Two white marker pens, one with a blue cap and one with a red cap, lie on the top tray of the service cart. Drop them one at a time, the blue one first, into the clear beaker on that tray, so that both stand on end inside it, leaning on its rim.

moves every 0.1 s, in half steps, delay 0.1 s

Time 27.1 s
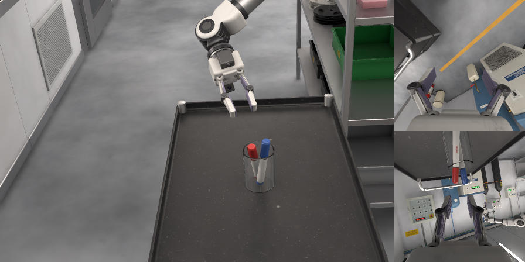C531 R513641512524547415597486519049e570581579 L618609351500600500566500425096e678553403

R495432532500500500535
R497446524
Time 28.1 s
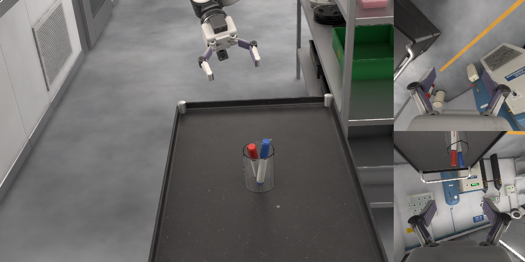C531 R511627519524547415597486519096e572579583 L618610351500600500566500425096e678553403

hold
hold
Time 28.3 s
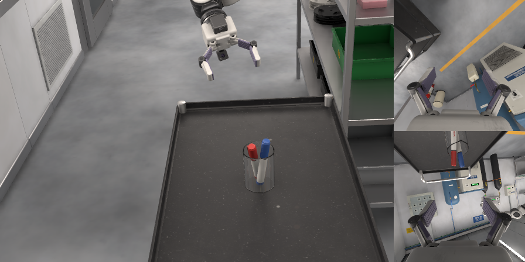C531 R511627519524547415597486519096e572579583 L618610351500600500566500425096e678553403

hold
hold
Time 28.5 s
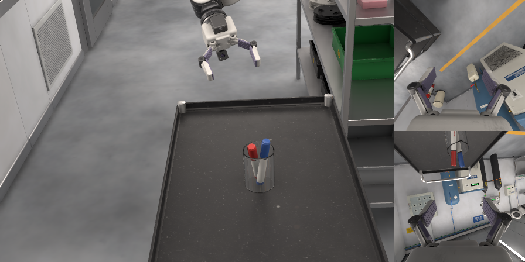C531 R511627519524547415597486519096e572579583 L618610351500600500566500425096e678553403

done
